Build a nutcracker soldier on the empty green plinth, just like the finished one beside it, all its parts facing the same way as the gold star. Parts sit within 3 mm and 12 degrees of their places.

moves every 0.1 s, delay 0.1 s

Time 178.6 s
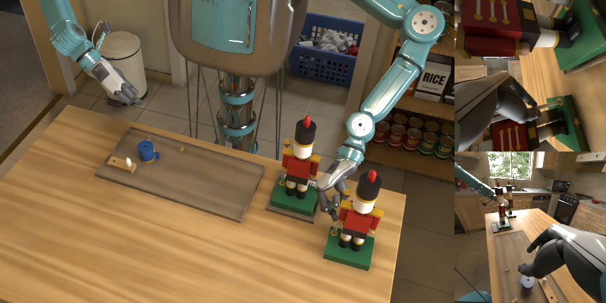C547 R438713502553582522539500408017t515524625i515570626m506543574e377659578 L566745427523574437594500534003t515470625i516447626m506456572e616666507

Lt500506499i498485501m500500501
Lt500504499i498485501
Lt501501500i499490499m500500501
Lt501497500m500500501
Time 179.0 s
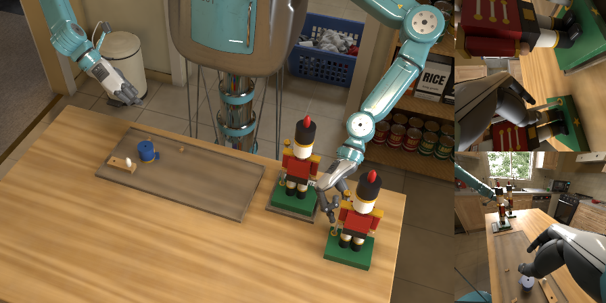C547 R438713502553582522539500408017t515524625i515570626m506543574e377659578 L566745427523574437594500534012t515474624i515437628m506456573e616666507

hold
Li500499499
Lt500499500
hold
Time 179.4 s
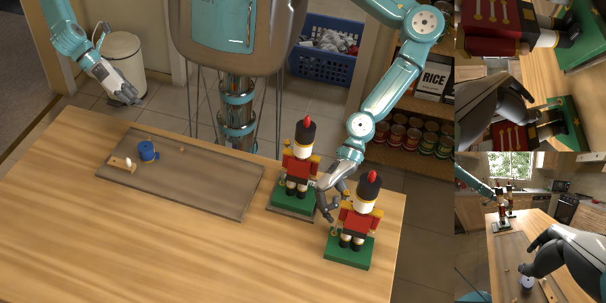C547 R438713502553582522539500408017t515524625i515570626m506543574e377659578 L566745427523574437594500534010t515471624i515436625m506456574e616666507

hold
hold
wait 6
L499500499
hold
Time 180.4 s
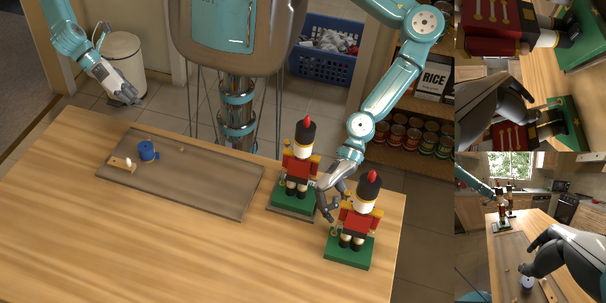C547 R438713502553582522539500408017t515524625i515570626m506543574e377659578 L566745427523574437594500534010t515471624i515437625m506456574e616666507

hold
hold
hold
hold
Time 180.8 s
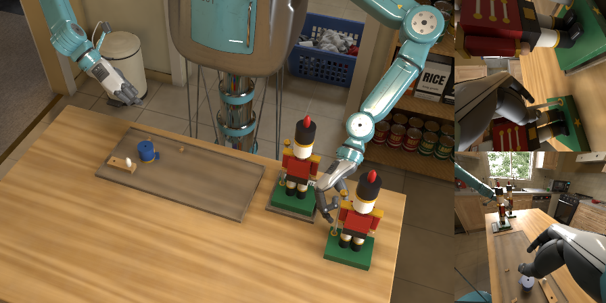C547 R438713502553582522539500408017t515524625i515570626m506543574e377659578 L566745427523574437594500534010t515471624i515437625m506456574e616666507

hold
hold
L499501500
hold
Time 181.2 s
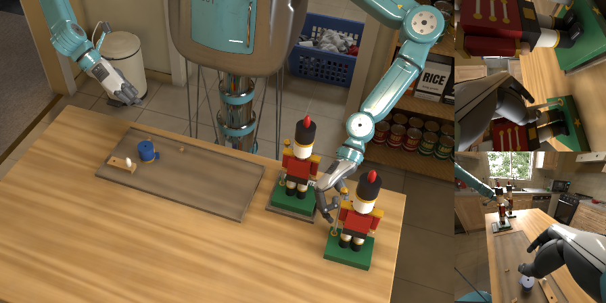C547 R438713502553582522539500408017t515524625i515570626m506543574e377659578 L566745427523574437594500534010t515471624i515437625m506456574e616666507

L500500500
hold
hold
L501496502499501500500t500501500i500498500
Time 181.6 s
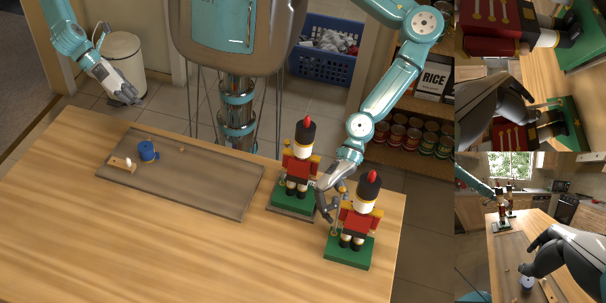C547 R438713502553582522539500408017t515524625i515570626m506543574e377659578 L566745427523574437594500534010t515471624i515437625m506456574e616666507

L501493504498502499500
L501492505497502499500
L502491504498503499500
L502489503499503500500
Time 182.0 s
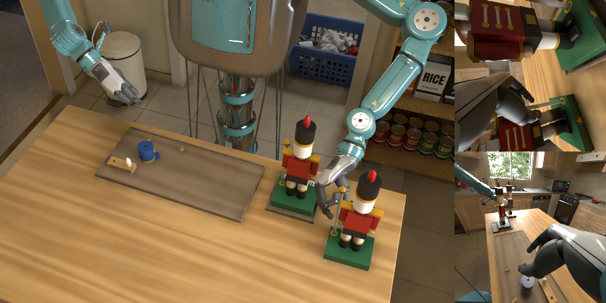C547 R438713502553582522539500408017t515524625i515570626m506543574e377659578 L566742429522572434595500531011t515472624i515435625m506456574e618664509

L500487502500502500500
L500487502500502500500
L500487501500502500500
L500487502499502500500
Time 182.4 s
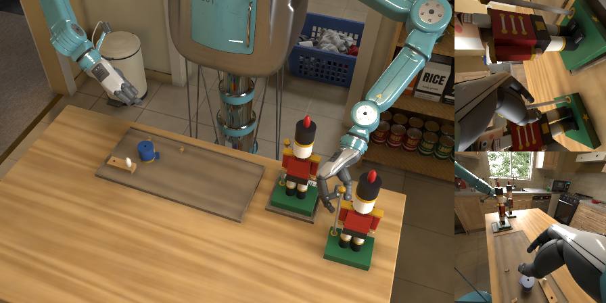C547 R438713502553582522539500408017t515524625i515570626m506543574e377659578 L566736429520571433596500528011t515472624i515435625m506456574e620660510

L499488502497502499500
L499489502497501499500
L500491502498501499500
L500494501
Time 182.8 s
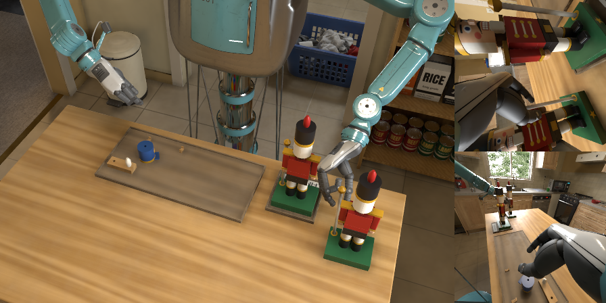C547 R438713502553582522539500408017t515524625i515570626m506543574e377659578 L566732430519569430597500526011t515472624i515435625m506456574e622657512

L500498500499500500500
hold
hold
L500499500
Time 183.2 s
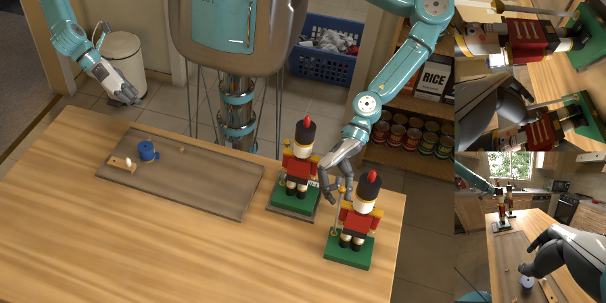C547 R438713502553582522539500408017t515524625i515570626m506543574e377659578 L566731430519568429597500526011t515472624i515435625m506456574e622657512

L500499500500500499500t500497500i500502500
L500499500t500494500i500504500
Li500504500
Lt500495500i500505500
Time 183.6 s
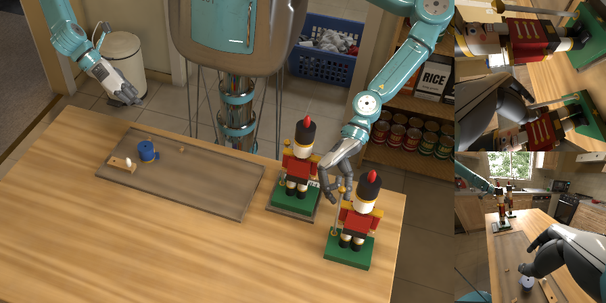C547 R438713502553582522539500408017t515524625i515570626m506543574e377659578 L566731430520568429597499526005t515467625i515438625m506456574e622657512

Lt500495500i501505500
Lt500495500i501505500
Lt500495500i501505500
Lt500499500i500501500
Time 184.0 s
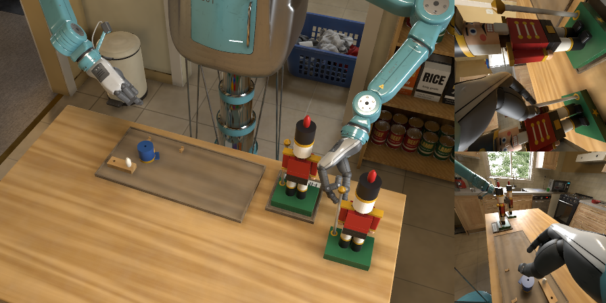C547 R438713502553582522539500408017t515524625i515570626m506543574e377659578 L566731430520568429597499526000t515463625i516442626m506456574e622657512

Lt500499499i500501499
Lm500500499
hold
hold
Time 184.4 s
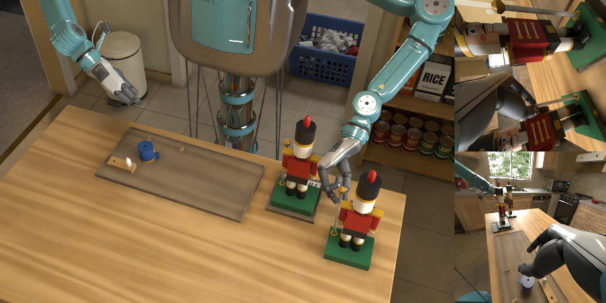C547 R438713502553582522539500408017t515524625i515570626m506543574e377659578 L566731430520568429597499526000t515463624i516442625m506456573e622657512

hold
L501500498501500501500
L501499496503500501500
L502499495504500501500
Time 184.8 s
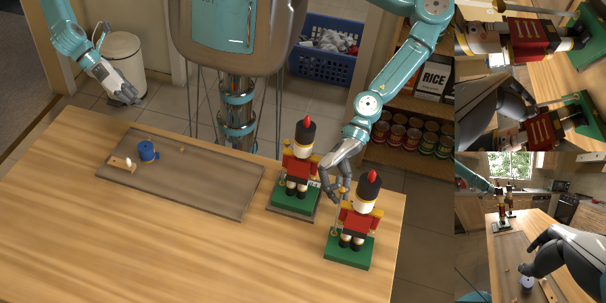C547 R438713502553582522539500408017t515524625i515570626m506543574e377659578 L566731430519570431597500526000t515463624i516442625m506456573e622657512

L502499495504500501500
L501499496503500501500
L501499496503500501500
hold
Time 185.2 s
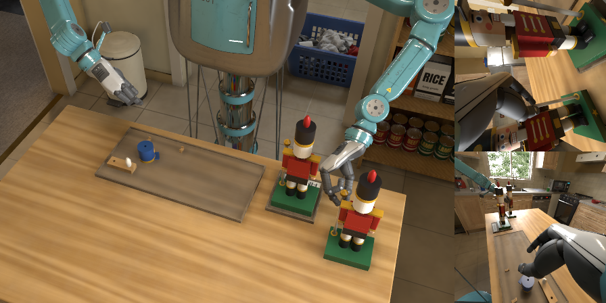C547 R438713502553582522539500408017t515524625i515570626m506543574e377659578 L567730428518573434597500526000t515463624i516442625m506456573e621656510

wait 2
Lt500499500
Lt500499500i500501500
L500500499t500501500i500499500
Li500498500
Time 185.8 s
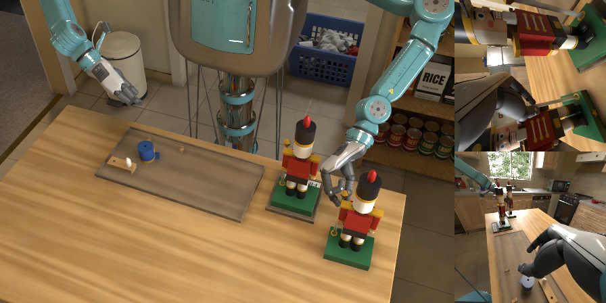C547 R438713502553582522539500408017t515524625i515570626m506543574e377659578 L567730427518574435597500526000t515463624i516442625m506456573e621656510

Lt500502500i500497500
Lt500504500
Lt500504500i499497500m500500501
hold
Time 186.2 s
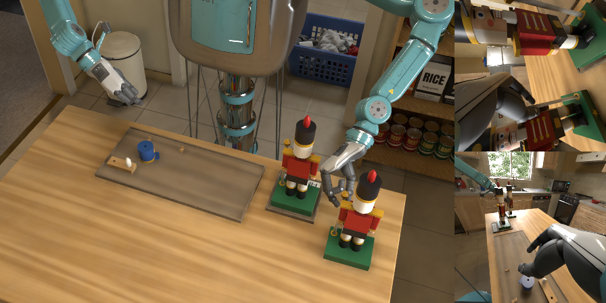C547 R438713502553582522539500408017t515524625i515570626m506543574e377659578 L567730427518574435597500526004t515467624i516439625m506456573e621656510

Lt500502500
hold
hold
hold
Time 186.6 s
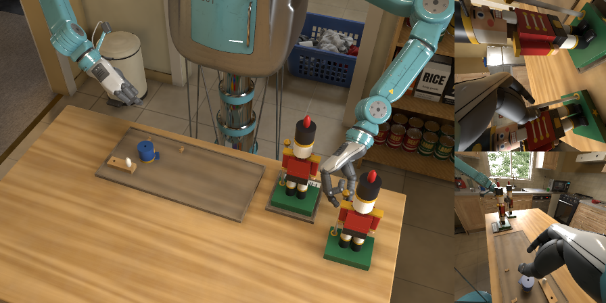C547 R438713502553582522539500408017t515524625i515570626m506543574e377659578 L567730427518574435597500526006t515468624i515438625m507456574e621656510

L500499504t500501500i500499500
L499499507
L498499508
L499498509t500503500i500497500
L502495512t500508500i500491500
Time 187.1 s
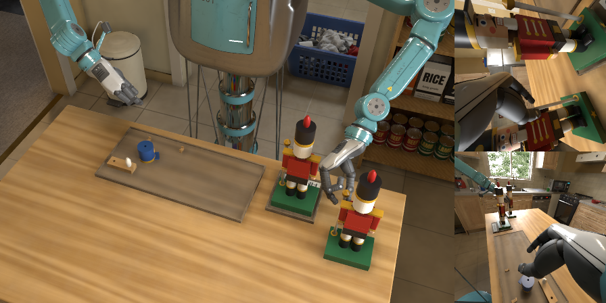C547 R438713502553582522539500408017t515524625i515570626m506543574e377659578 L566730430518574435597500526007t515469624i515437625m507456574e622655512

L507493515t500511500i499489500
L512489519
L514486523i500495500
L515485525
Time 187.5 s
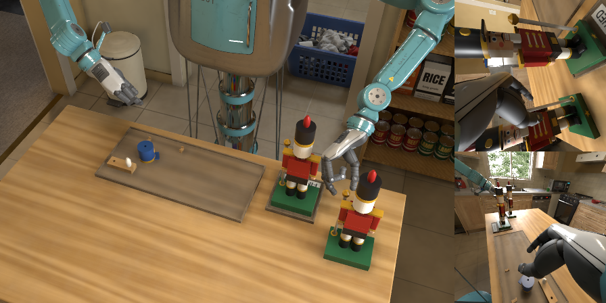C547 R438713502553582522539500408017t515524625i515570626m506543574e377659578 L570726437518574435597500526023t515479624i515427625m506456574e627649519

L515484525
L516484525
L516485525
L513487522
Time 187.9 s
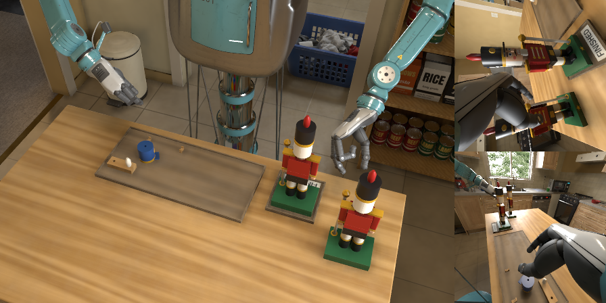C547 R438713502553582522539500408017t515524625i515570626m506543574e377659578 L577719448518574435597500526025t515480624i515425625m506456574e631641530

L510490517
L506494509
L503498503
hold
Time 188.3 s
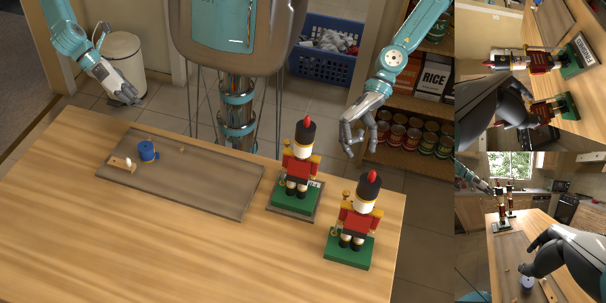C547 R438713502553582522539500408017t515524625i515570626m506543574e377659578 L580715454518574435597500526025t515480624i515425625m506456574e633637536

hold
hold
hold
hold
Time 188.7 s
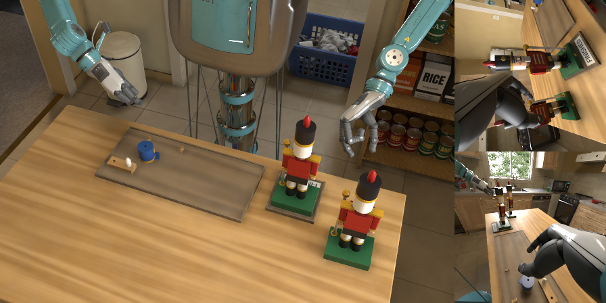C547 R438713502553582522539500408017t515524625i515570626m506543574e377659578 L580715454518574435597500526025t515480624i515425625m506456574e633637536

hold
hold
hold
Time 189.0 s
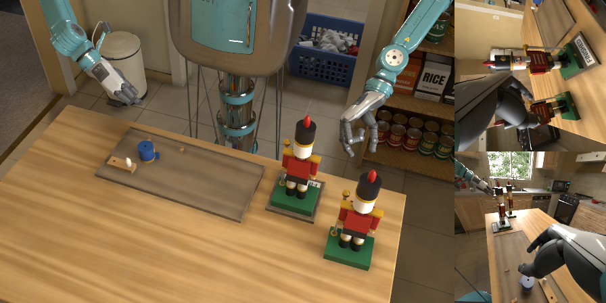C547 R438713502553582522539500408017t515524625i515570626m506543574e377659578 L580715454518574435597500526025t515480624i515425625m506456574e633637536

hold
hold
hold
hold
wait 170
done
